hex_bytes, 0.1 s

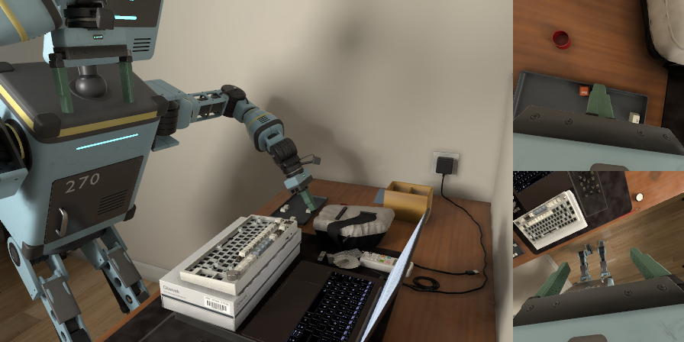R -281 103 737, 1 100 0, -61 0 -79, 110. L 172 544 1268, 44 86 -24, -46 -1 -89, 0. Base. Camera 1319, -1 31 95, 100 2 0

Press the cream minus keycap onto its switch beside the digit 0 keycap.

8008008008008008000007EF7FD7F4800800800FFF800800800
